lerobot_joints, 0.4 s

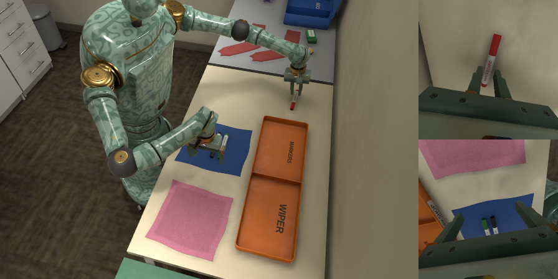R joints 87 44 -79 111 119 -116 3, 480 -188 109, -1 0 -100, -98 -19 1, 110. L joints 80 35 -61 52 95 -99 -40, 668 368 54, 14 0 -99, -98 -12 -14, 24. Torso joints 235. Base. Camera 819 -796 1091, -29 55 -78, 89 46 -1
{"right_j1.pos": 86.9, "right_j2.pos": 43.8, "right_j3.pos": -78.8, "right_j4.pos": 110.6, "right_j5.pos": 118.7, "right_j6.pos": -116.1, "right_j7.pos": 2.9, "right_grip.pos": 100, "left_j1.pos": 79.9, "left_j2.pos": 35.5, "left_j3.pos": -61.4, "left_j4.pos": 52.3, "left_j5.pos": 95.1, "left_j6.pos": -99.1, "left_j7.pos": -40.3, "left_grip.pos": 22, "t1.pos": 234.9, "forward.pos": 0.0, "left.pos": 0.0, "turn_left.pos": 0.0}

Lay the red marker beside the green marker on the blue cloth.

{"right_j1.pos": 86.9, "right_j2.pos": 43.8, "right_j3.pos": -78.8, "right_j4.pos": 110.5, "right_j5.pos": 118.7, "right_j6.pos": -116.1, "right_j7.pos": 2.9, "right_grip.pos": 100, "left_j1.pos": 79.5, "left_j2.pos": 35.1, "left_j3.pos": -61.4, "left_j4.pos": 51.6, "left_j5.pos": 94.4, "left_j6.pos": -98.1, "left_j7.pos": -41.5, "left_grip.pos": 43, "t1.pos": 234.9, "forward.pos": 0.0, "left.pos": -0.1, "turn_left.pos": 0.0}
